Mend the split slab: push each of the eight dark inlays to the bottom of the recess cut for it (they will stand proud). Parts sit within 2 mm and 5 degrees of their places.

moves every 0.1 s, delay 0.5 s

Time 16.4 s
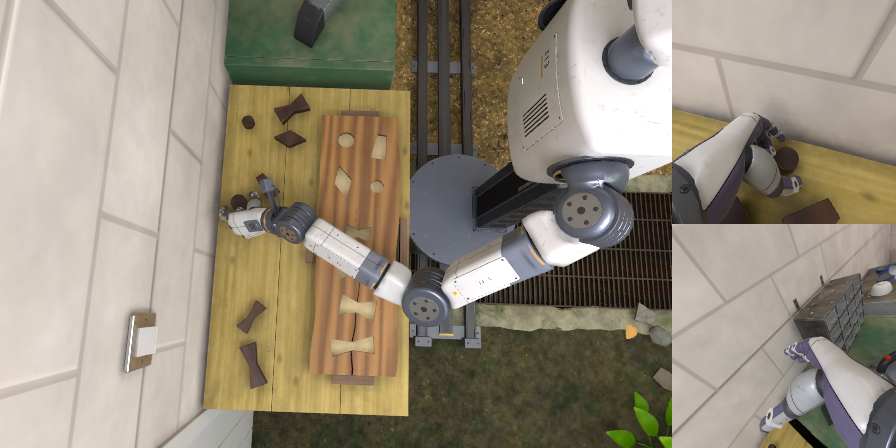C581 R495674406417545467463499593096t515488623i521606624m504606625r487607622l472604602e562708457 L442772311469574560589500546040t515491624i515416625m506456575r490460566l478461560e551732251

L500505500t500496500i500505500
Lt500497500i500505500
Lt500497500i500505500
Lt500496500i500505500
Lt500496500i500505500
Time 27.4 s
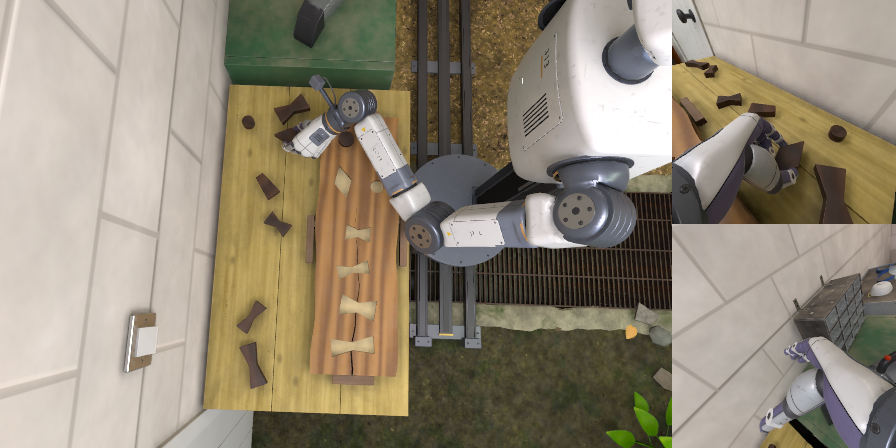C581 R495674406417545467463500593096t515488623i521606624m504606625r487607622l472604602e562708457 L475770353452581534557500582020t515478624i515431625m506456571r490460562l479461556e557746289

L517493482500520500500
L517495481500520500500
L517497481500519500500t505463486m500499498r499499499l500499499e507489455
L517498481500519500500
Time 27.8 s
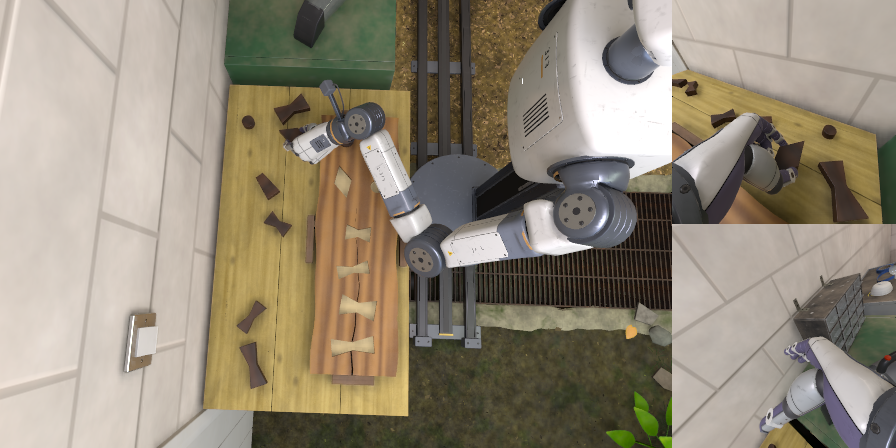C581 R495674405417545467463500593096t515488623i521606624m504606625r487607622l472604602e562708457 L479761349461581545576500566019t514478624i516431625m507456567r491460559l479460553e556745276

L517499481500520500500
L516500481500520500500r500498499
L517501481500520500500
L517501482501519499500
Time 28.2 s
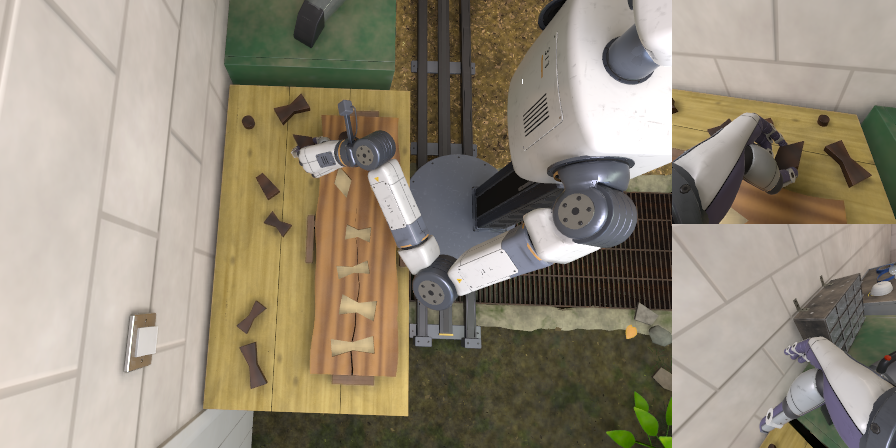C581 R495674406417545467463500593096t515488623i521606624m504606625r487607622l472604602e562708457 L487758342475581553591500542019t514478624i515431625m507456564r491459557l479459552e560744259

L517500482501520499500
L516501482500520500500
L517503482500519500500
L517505482500518500500
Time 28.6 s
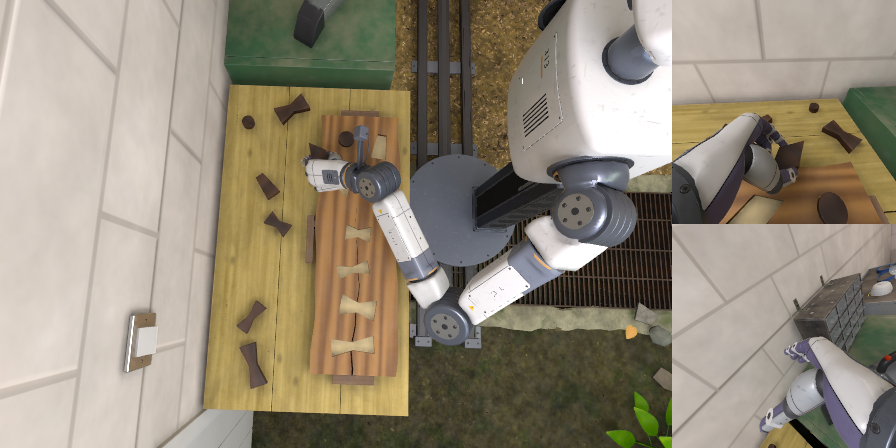C581 R495674406417545467463500593096t515488623i521606624m504606625r487607622l472604602e562708457 L493758336489581557598501518020t515478624i515431625m507455563r490458556l478459551e563737241

L514507485500514500500e505478481
L508510491e503488490
L504509496
L502506500
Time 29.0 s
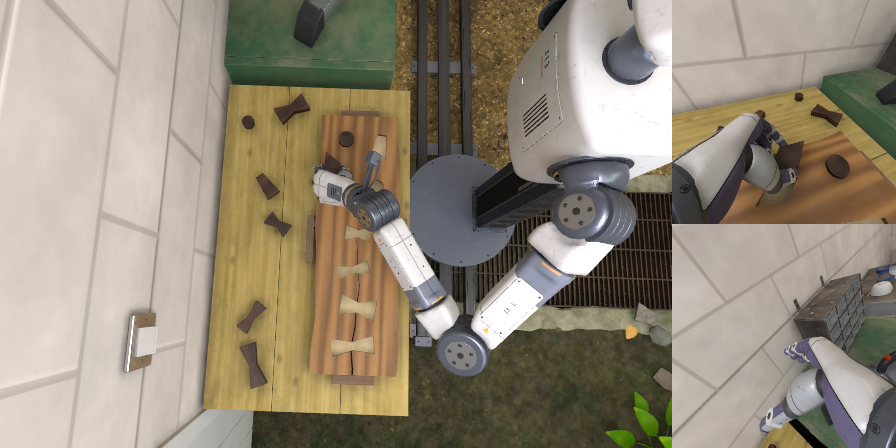C581 R495674406417545467463500593096t515488623i521606624m504606625r487607622l472604602e562708457 L502759327507581558599500487020t515478624i515431625m507455563r490457556l478459551e567728227

hold
hold
hold
L499500499501500499500
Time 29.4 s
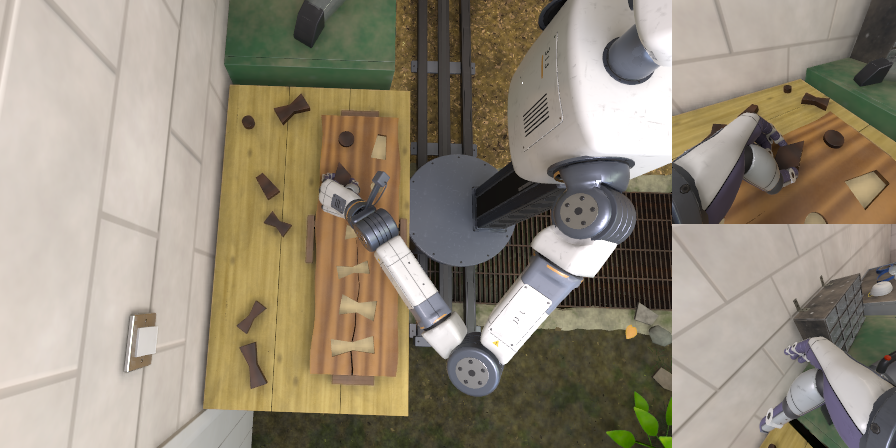C581 R496674405417545467463499593096t515488623i521606624m504606625r487607622l472604602e562708457 L507762322516581556596501472020t515478624i515431625m507455563r490457556l478459551e569720219

L498501499501500498500
L498502500
L499503500
L500504500
L501505500
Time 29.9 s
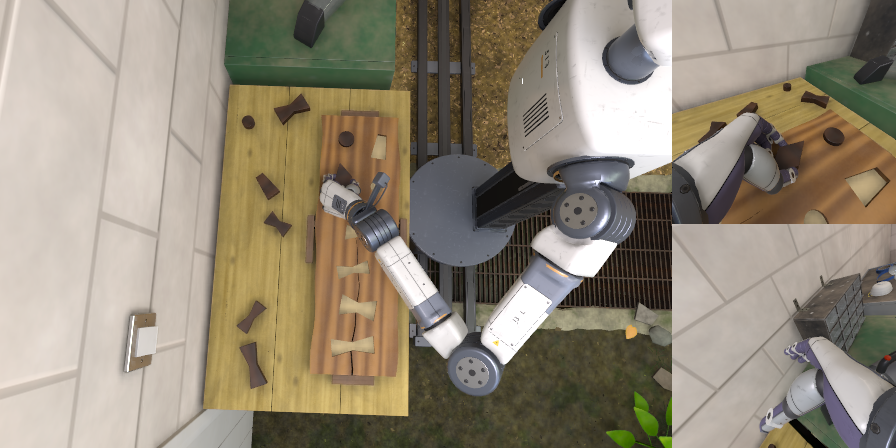C581 R495674406417545467463499593096t515488623i521606624m504606625r487607622l472604602e562708457 L508763322516581556596500472020t515478624i515431625m507455563r490457556l478459551e570720219

L500507500
L500510499
L499513498
L499516498
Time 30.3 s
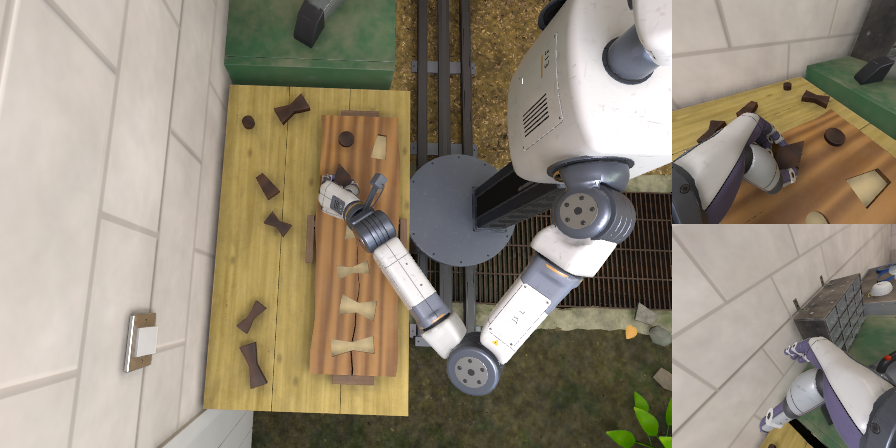C581 R495674406417545467463500593096t515488623i521606624m504606625r487607622l472604602e562708457 L507763322518580557596499472020t515478624i515431625m507455563r490457556l478459551e569720219

L499515499
L500514499
hold
hold
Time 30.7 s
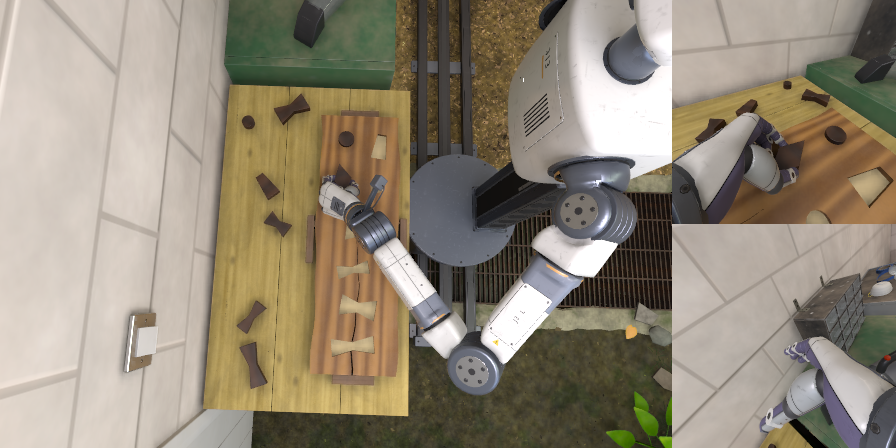C581 R496673405417545467463499593096t515488623i521606624m504606625r487607622l472604602e562708457 L507765322517580557596499472020t516478624i515431625m507455563r490457556l478459551e570721220

hold
hold
hold
hold
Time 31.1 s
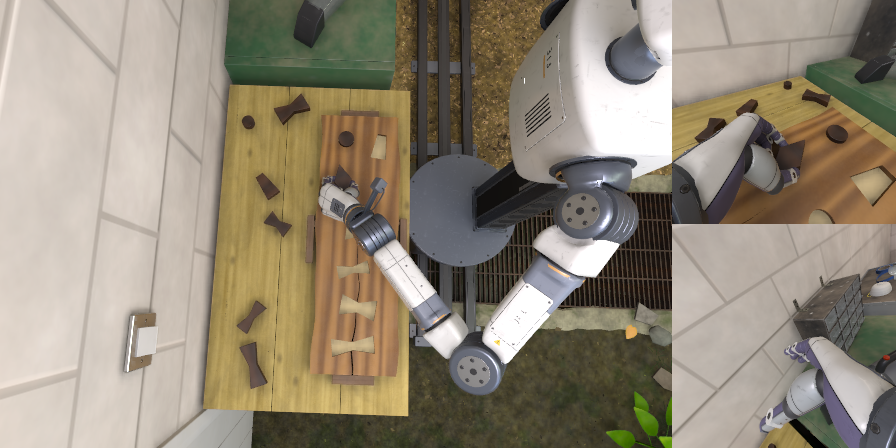C581 R496673405417545467463499593096t515488623i521606624m504606625r487607622l472604602e562708457 L507766322517580558596500472020t517479624i516432625m507455563r490457556l478459551e570721219

hold
hold
hold
hold
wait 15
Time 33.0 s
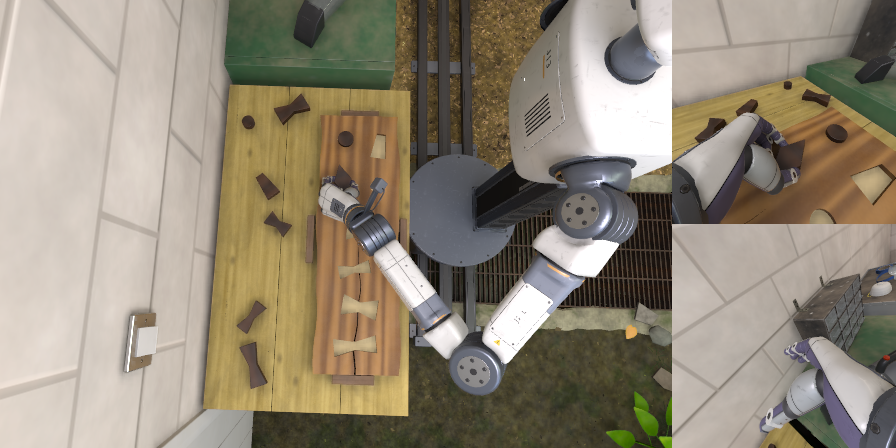C581 R496673406417545467463499593096t515488623i521606624m504606625r487607622l472604602e562708457 L507766322517580558596501472021t518479624i516433625m507455563r490457556l478459551e570721219

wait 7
L500507500499500499500t501464487i504533486
L500502500500500499500t500483497i501516496
L499500500t500501500i499500500
L499498500t500503500i499498500
L500491500499500498500t501504500i501496500
L502484500498500496500t499506499i500491500m500501504r500501502l500501502
L509484499498500495500t498504500i500491500m500501506r500502506l500502505
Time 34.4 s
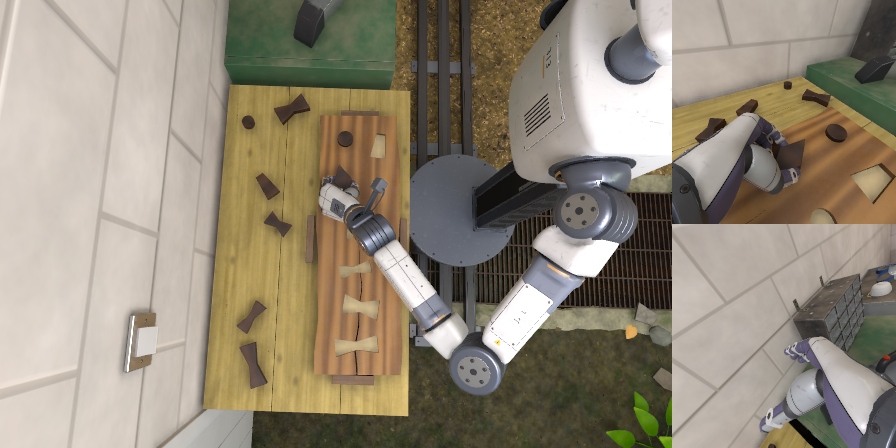C581 R496673406417545467463499593096t515488623i521606624m504606625r487607622l472604602e562708457 L507766322517580558596501472021t518479624i517432625m507455563r490457556l478459551e570721219

L516490499498500495500t498501500i499494500m500500507r500501505l500501504
L519495498499500496500t498499500i499498500m500500506r500501503
L517499498499500497500t499498500m500500505r500500502l501501503
L510503499t499499500m500500504r500500502
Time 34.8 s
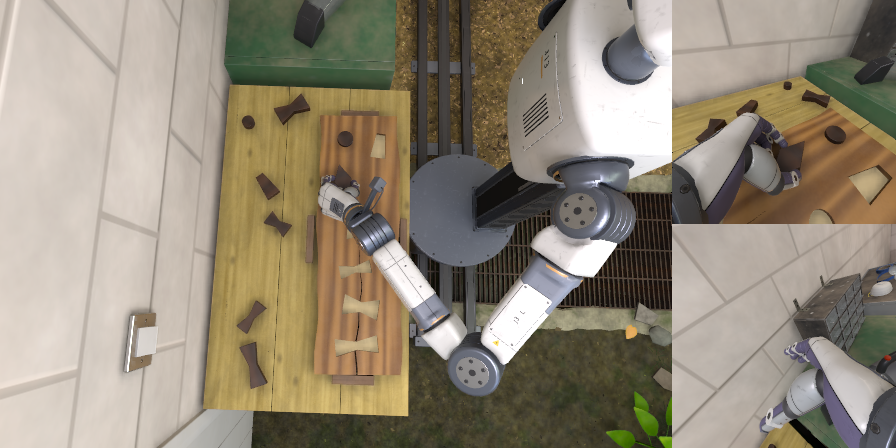C581 R495674406417545467463500593096t515488623i521606624m504606625r487607622l472604602e561708457 L507764322518579558596499472026t518483624i516430625m507455563r490457556l478459551e570720219

L504507500r500500502l501501503
L500510499r500500502
L499512499r500500502
L500515498l500500501
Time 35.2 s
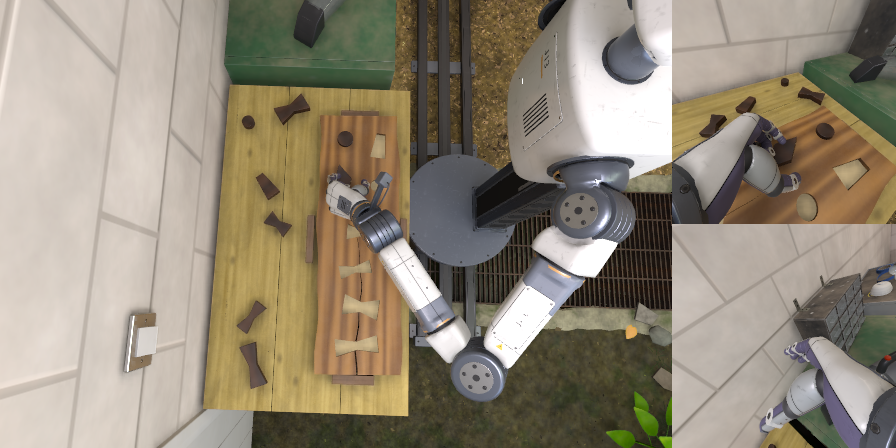C581 R495674406417545467463500593096t515488623i521606624m504606625r487607622l472604602e561708457 L513759321523579556596492472032t516486624i515421625m507456571r490459561l478460555e570717217

L501520498r500501501
L501523497i498497501r500501501
L500523497i497497501
L502523497i497494501
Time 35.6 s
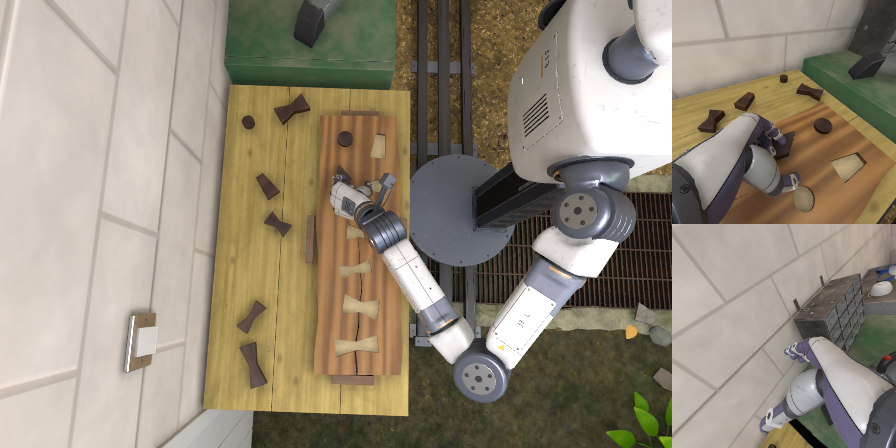C581 R495674406417545467463500593096t515488623i521606624m504606625r487607622l472604602e561708457 L515761321524579556596491472031t515485624i516422625m507456574r490459564l479461559e572718217

Li495492501
Li494491501
Li493491502
Li493490502
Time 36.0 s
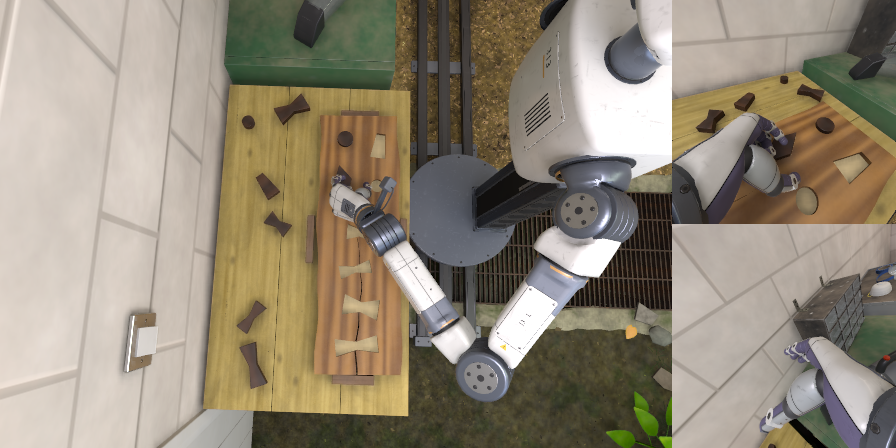C581 R496673406417545467463499593096t515488623i521606624m504606625r487607622l472604602e562708457 L514763321521579558596495472029t515485624i519426624m506456574r490460566l479461559e573719217

L502523498i492488501
L502525498i492487501
L502527498i491486500
L502529498i490485500
L502530498i490484500
Li489483500
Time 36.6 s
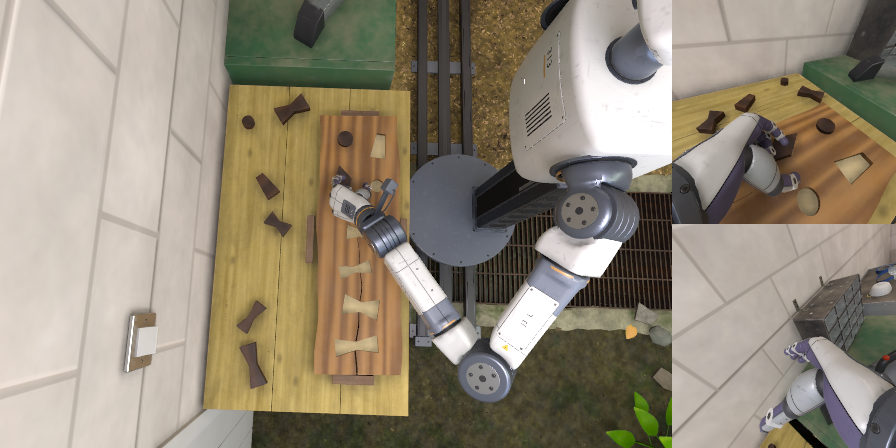C581 R497673406417545467463499593096t515488623i521606624m504606625r487607622l472604602e562708457 L514763320520578559596497472029t515485624i519427625m507456574r490460566l479461559e573719216

Li488482500
Li488481499
Li486480499
L502528497495500492500i486479498
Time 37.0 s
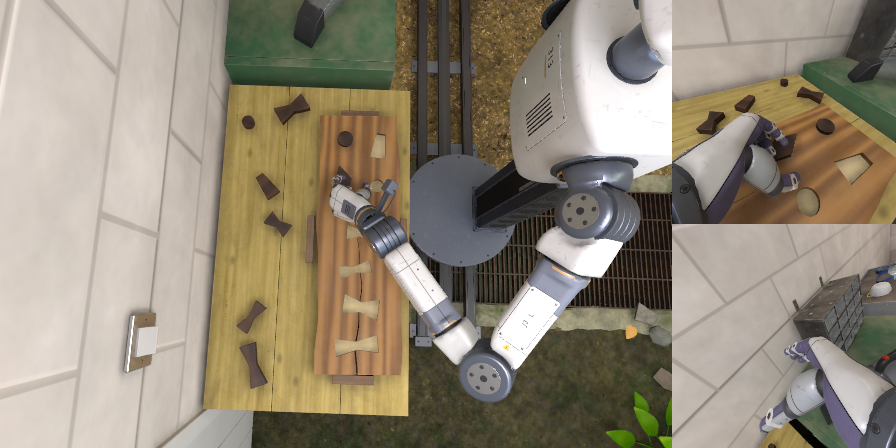C581 R497673406417545467463499593096t515488623i521606624m504606625r487607622l472604602e562708457 L514764321519578559596498472029t515485624i518427625m506456574r490460566l479461559e574719217

L501513498497500496500i486479498
L499498498499500498500i486479498
L499494497497499495500i488481498
L502494498495499492500
L505497500495500494500i501510500
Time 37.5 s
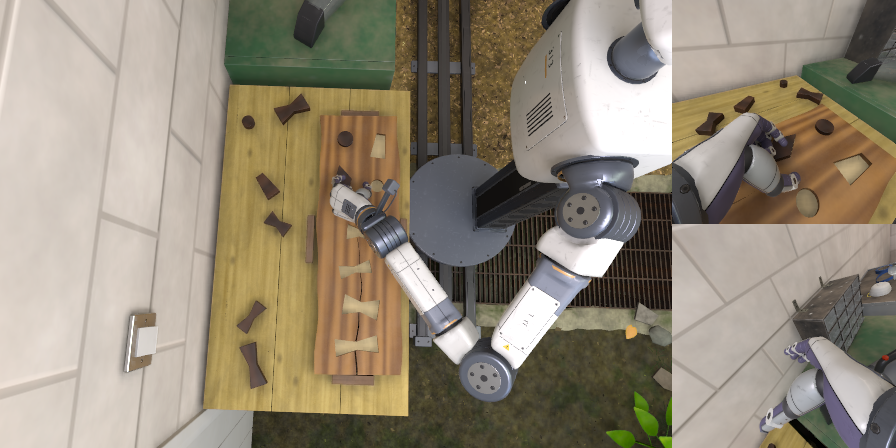C581 R497673406417545467463499593096t515488623i521606624m504606625r487607622l472604602e562708457 L514763321519578560596499471029t515485624i516427625m507456574r490460566l479461559e574719217

L504502500i503516501
L501508500i503515500
L498512498500500499500i503507500e499499500
L499514498i501504500
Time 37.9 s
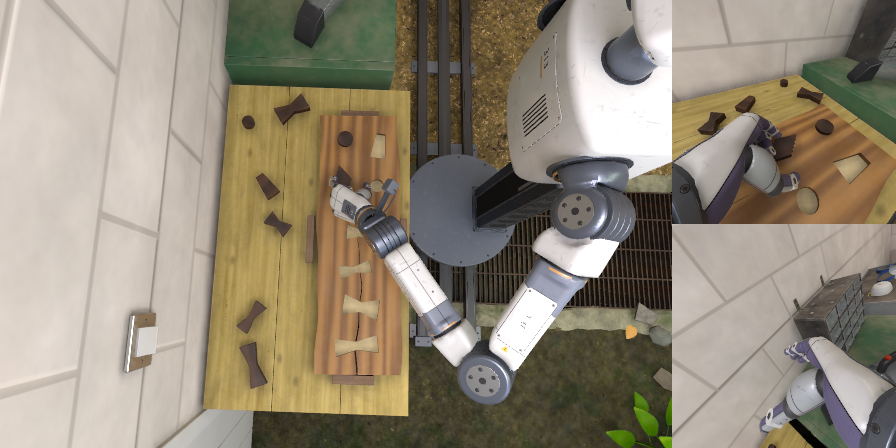C581 R495674405417545467463500593096t515488623i521606624m504606625r487607622l472604602e561708457 L514762320521579558596496472040t515485624i511404625m507456574r490460566l479461559e574719216

L501517498i500502501
L503520498
L503523498
L504523499
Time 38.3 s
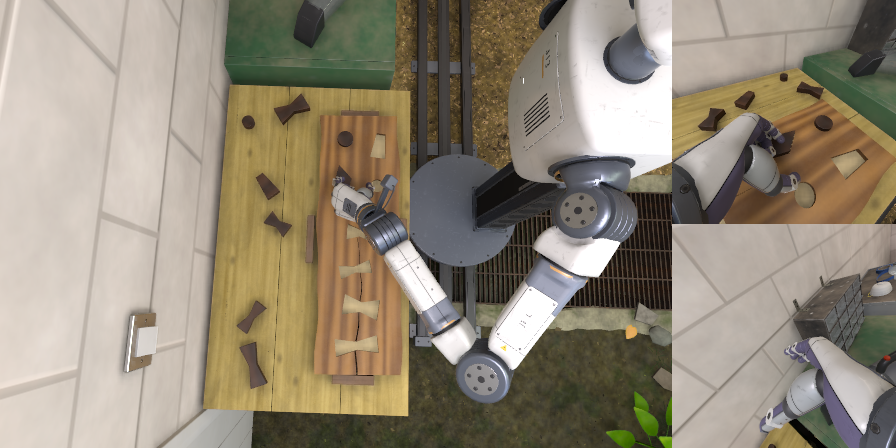C581 R496673406417545467463500593096t515488623i521606624m504606625r487607622l472604602e561707457 L515762320523580556596492472033t515485624i514418625m507456574r490460566l479461559e573718216

L504523499i496498501
Li495497501
Li495496501
Li494495501
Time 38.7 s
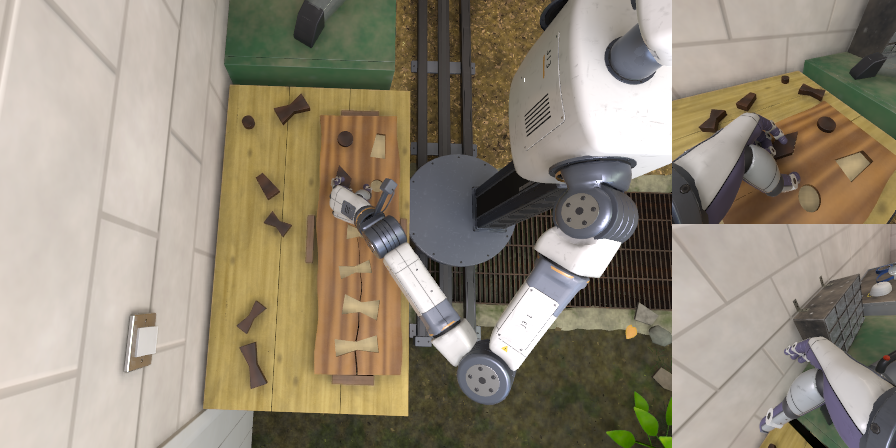C581 R496673406417545467463499593096t515488623i521606624m504606625r487607622l472604602e562707457 L514763319521579558596495472030t515485624i518423625m507456574r490460566l479461559e573718216

L505523500i493494501
L505525500
L505527500i492493501
L505529499
L505530499i491492501
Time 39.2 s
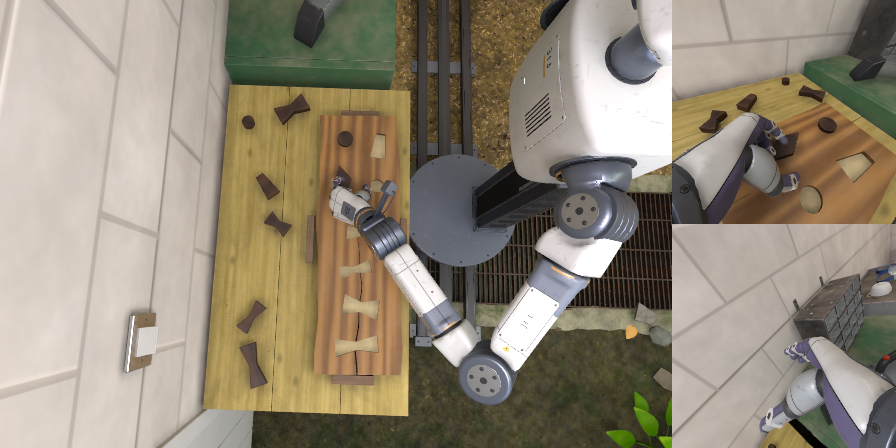C581 R496673406417545467463499593096t515488623i521606624m504606625r487607622l472604602e562708457 L514764319520579558596497472030t515485624i519425625m507456574r490460566l479461559e574718216

Li491491501
Li490490501
Li489489500
hold
L504527499495500492500t500502500i488486499
